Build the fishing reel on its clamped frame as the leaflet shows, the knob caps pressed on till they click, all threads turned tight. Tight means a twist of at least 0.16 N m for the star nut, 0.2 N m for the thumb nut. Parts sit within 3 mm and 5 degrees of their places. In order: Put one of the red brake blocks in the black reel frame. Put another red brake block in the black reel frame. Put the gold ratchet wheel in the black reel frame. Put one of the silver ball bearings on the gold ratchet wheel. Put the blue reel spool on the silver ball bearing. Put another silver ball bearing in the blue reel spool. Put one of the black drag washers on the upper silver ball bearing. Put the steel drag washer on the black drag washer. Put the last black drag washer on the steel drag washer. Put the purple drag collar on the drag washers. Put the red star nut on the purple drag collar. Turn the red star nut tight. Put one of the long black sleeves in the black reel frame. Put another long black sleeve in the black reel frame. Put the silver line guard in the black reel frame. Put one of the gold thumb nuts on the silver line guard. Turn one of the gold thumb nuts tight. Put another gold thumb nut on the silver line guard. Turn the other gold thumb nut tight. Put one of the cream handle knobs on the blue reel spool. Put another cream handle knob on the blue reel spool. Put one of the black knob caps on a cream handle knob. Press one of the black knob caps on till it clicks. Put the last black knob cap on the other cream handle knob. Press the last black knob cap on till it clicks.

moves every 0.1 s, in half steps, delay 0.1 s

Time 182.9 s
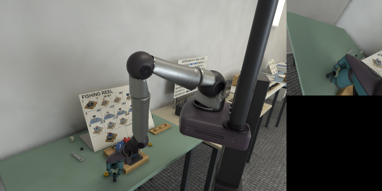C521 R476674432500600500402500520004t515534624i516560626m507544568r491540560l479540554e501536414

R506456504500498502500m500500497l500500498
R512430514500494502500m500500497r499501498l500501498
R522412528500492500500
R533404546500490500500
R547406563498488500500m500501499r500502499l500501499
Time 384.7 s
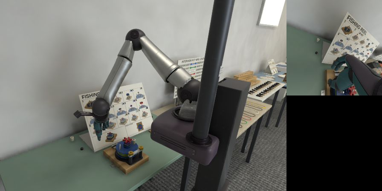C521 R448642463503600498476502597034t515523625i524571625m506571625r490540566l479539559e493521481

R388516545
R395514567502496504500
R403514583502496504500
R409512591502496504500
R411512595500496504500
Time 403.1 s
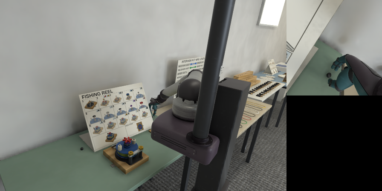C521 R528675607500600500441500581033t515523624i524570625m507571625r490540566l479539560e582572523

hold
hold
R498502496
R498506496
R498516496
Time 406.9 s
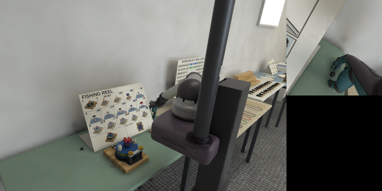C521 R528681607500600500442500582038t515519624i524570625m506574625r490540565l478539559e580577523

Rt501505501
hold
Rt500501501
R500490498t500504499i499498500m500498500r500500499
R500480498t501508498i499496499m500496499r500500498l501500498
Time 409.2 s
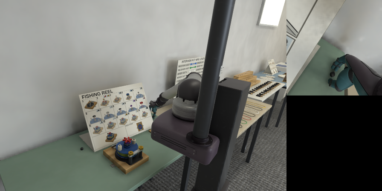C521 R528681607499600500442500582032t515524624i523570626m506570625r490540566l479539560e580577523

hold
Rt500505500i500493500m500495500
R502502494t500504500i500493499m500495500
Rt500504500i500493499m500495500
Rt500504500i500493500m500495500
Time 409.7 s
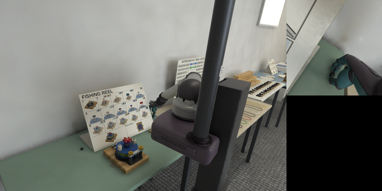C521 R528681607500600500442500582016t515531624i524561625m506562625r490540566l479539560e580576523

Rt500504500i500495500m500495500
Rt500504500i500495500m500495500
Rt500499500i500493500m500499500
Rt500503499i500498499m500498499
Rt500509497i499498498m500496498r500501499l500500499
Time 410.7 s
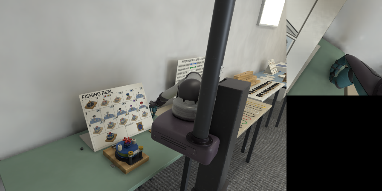C521 R528681607500600500442500582009t515534624i524556625m507558625r490540562l479540556e579576523

R504482492r500500497l500500498
R512462484
R532446468m499494497r500501497l500501498
R551440449500502500500
R567444431500504500500
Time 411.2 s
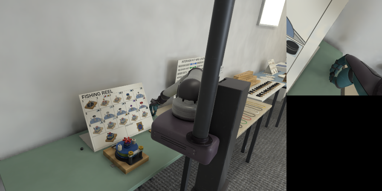C521 R532673602500600500442500582008t515534624i524556625m506558625r490541557l479540552e585565522

R575446421r499501499l500501499
R581450415
R581452411498502500500
R573454405498502500500r500502499l500501499
R561456399498504500500
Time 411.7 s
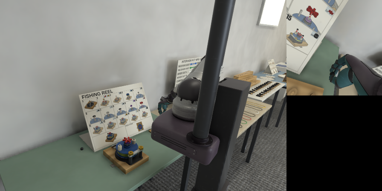C521 R548663586501600500444500583008t516534624i524556625m506558625r490541557l478541552e596548515

R543458390
R523458386
R497462382500502500500
R475466384
R453472387498504500500
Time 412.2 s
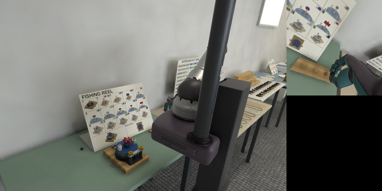C521 R554654562500600501446500584008t516534624i524556625m506558625r490543556l478542551e598528505

R439474393
R429478397
R423480401500502500500
R421482403500504500500
R421482403
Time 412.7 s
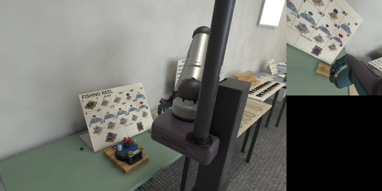C521 R537649537500600500448500585008t516534624i524556625m506558625r490543556l478542551e572512505

R421482401
R421482401500502500500
R419482403500502500500
R419482403500504500500
R421482403
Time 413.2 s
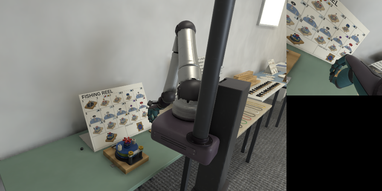C521 R521645518500600500450500586008t516534624i524556625m506558625r490543556l478542551e554508504

R423482401
R423482403500502500500e402494467
R421482403e402494459
R421482403500504500500e405494451
R423482401
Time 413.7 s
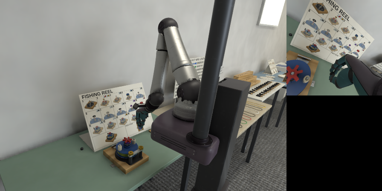C521 R503641497500600500451500587008t516534624i524556625m506558625r490543556l478542551e532506498

R423486401
R423490403498502500500
R425500407498504500500
R431510413e420528459
R445526427e422546475
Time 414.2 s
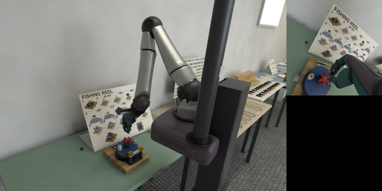C521 R484640474500600500454500589008t516534624i524556625m506558625r490543556l478542551e508507483

R459538446e430556489
R476544470
R490540486
R500526496
R502512500
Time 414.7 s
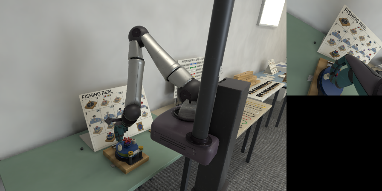C521 R478648466500600500454500589008t516534624i524556625m506558625r490543556l478542551e496518483

R502502500500502500500
hold
hold
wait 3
R504500502
R506500504
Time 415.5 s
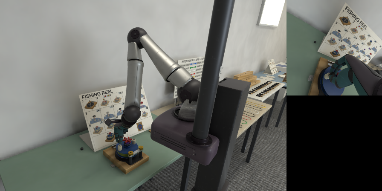C521 R477648466500600500455500589008t516534624i524556625m506558625r490543556l478542551e496519482

hold
hold
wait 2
Rt499511497m500494497
hold
hold
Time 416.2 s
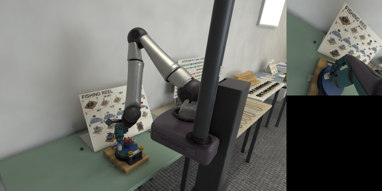C521 R478649467501600500455500589008t515534624i524556625m506558625r490543556l478542551e496519483

R502500500
R500504500
R500506500
R502510500
R504512500
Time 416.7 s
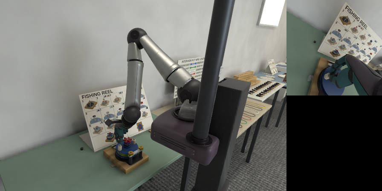C521 R478649467501600500455500589008t515534624i524556625m506558625r490543556l478542551e495519483

R504512500
R502512500
R502512500
R502514500
R502510500
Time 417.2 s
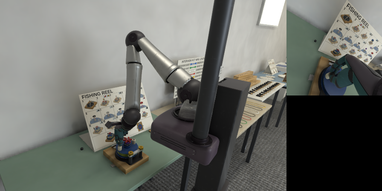C521 R478652467501600500455501589008t515534624i524556625m506558625r490543556l478542551e493523483

hold
hold
hold
Rt500506498i499498499m500497498
Rt501500500i500499500m500499500
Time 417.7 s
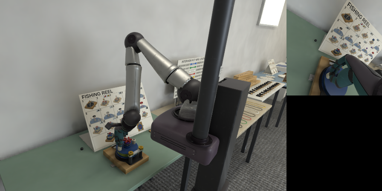C521 R478654467501600500455500589008t515534624i524556625m506558625r490543556l478542551e493524484

Rt500498500i500502500m500502500
R504498500t500496500i500504500m500504500
R504484500t500496500i500505500m500504500
R502470500m500503500
R502472500t500499500i500503500m500502500r500498504l501498502
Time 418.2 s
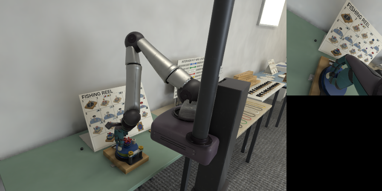C521 R477651467500600500455500589019t515529624i524561625m506563625r490543556l478542551e494522483

R504484500i500502500r500499503l500499503
Ri500502500r500498507l501498506
Rt500501500l500499504
Rr500500504
Rt500505500i500496500m500495500r500500503l501499503
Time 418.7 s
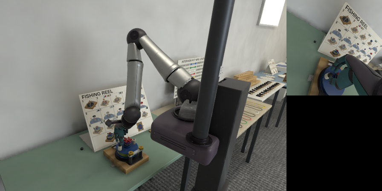C521 R478650467501600500455500589020t515529624i524564625m506564625r490541563l478540557e495519483

R502498500t500505500
Rt500505500i500496500m500495500
Rt500505500i500496500m500495500l500500501
Rt500504500i500496500m500495500
Rt500505500i499495500m500495500
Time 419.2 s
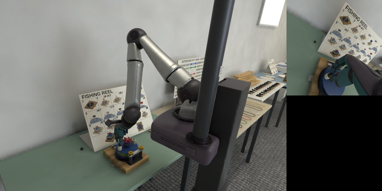C521 R478649467501600500455500589005t515537624i524557625m506556625r490540566l479539560e495519483

Rt500505500i499495500m500495500
R504504500t500505500i500495500
R504508500t500502499i500499499m500498499
R502512500t501507498i499497499m500496498r500500499l500501499
R502512500t501511496i499495498m500494497r500500497l501500497
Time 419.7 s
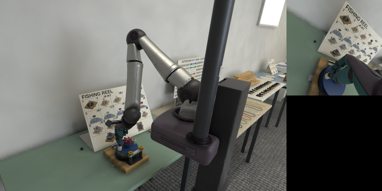C521 R478651467500600500455500589000t515542624i523552625m506551625r490540566l479539559e494521483

R502514500t501508498i499496499m500496499l501501497
R504516500t500507498m500497499r500500497
R504518500r500500497l500500498
R504520500l500500498
R502500500r500501498
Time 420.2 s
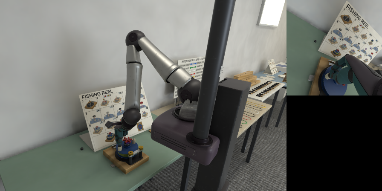C521 R477652467500600500455500589000t516542624i523552625m507549624r490540561l479540555e493522483

Rl500501499
R502500502
hold
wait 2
R504496500t500508497
R504490500t500509497i499496499m499497499r500501499l500500499
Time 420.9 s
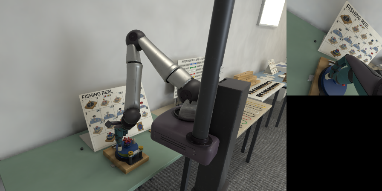C521 R477651467501600500455500589000t515542624i523552625m507549624r490541560l478541554e494521483

R504484500t501510496m499496498r500501498l500501498
R504482500t501511496i499495498r500501498
Rr500501498l500501498
Rm500495498r499501498
hold
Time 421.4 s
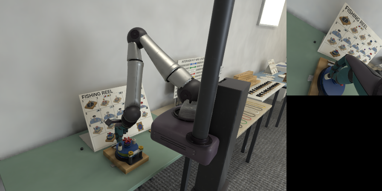C521 R478649467501600500455500589000t515543624i523551625m506550625r490543558l478542552e496518482

hold
R502488500r500500499
R502476500t500503499i500499499m500499499l500500499
R504468500r500499501l501499501
R504470500t500503499i500499500m499499500r500499503l501499502
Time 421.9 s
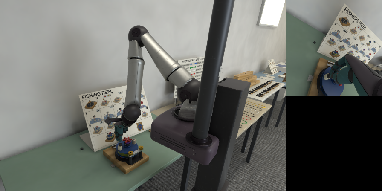C521 R477645467500600500455500589000t516543624i524552625m507550625r490543556l478542551e498515481

R504480500l501499503
Rr500499502
Ri499498499
Rm500498499r500500501l500500501
Rr500500501
hold
Rt499498501i500506502m500496497
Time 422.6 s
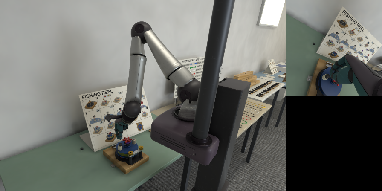C521 R478643467501600500455500589000t516543624i524552625m506550625r490541560l478541554e500512480

Rt499480503i500522504m499489484r500500501
Rt499469503i496540502m499488465r500500502l501500501
Rt498459499i493541497m500496458r500499505l501498503
Rt501466497i495528496m501505469
Rt501476496i495514496r500499503l500499503
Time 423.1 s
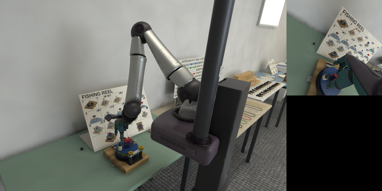C521 R478643467501600500455500589055t514500626i518598626m505541579r490540565l479539557e500512480

Rm501503495
hold
Rl500500501
R500496500t500510501i500495501
R494478504502496498500t500516501i500489501
R480458508502492496500t500514501i500485501
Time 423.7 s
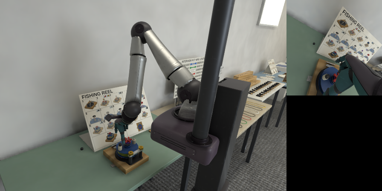C521 R477643467501600500455500589063t515495624i515601625m506544574r490540566l478539559e501511480

R452450519504488494500t500512500i500487500e542452484
R424458529504486492500t500513500i500487500e530468490
R402478537506482490500t500513500i500488500e506494498
R390494541506480490500t500511500i500488500e486514504
R386508541508480490500t500509500i500489500e470532508
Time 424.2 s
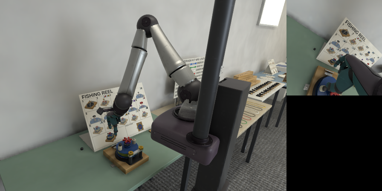C521 R463635472507600504446500584031t515516625i515579625m506544574r490540566l478539559e505506478

R386516543508480490500t500499500i500498500
R388524541508480490500t500504499i500494499m500500499r500501499l501501499
R392530541508480492500t500503500i500497500m500500501r500500501l501500500
R394540539510480492500m500500501r500500501
R400552537510482494500t500502500i500498500m500500501
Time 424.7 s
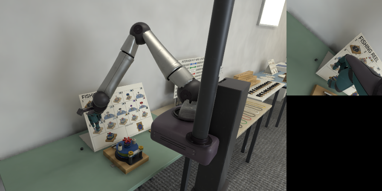C521 R440639481513599510435501576020t515522624i515570625m506544574r490540565l479539559e498514479

R412570533510482494500t500507499i501492499m500500498r500500498l500501498
R424584529510480494500t500501500i499500500m499500500r500500499l500501500
R446598519510480494500i499502500m500500501r500500501l500500501
R464602512510482494500m500500501r500500501
R484598506506488496500
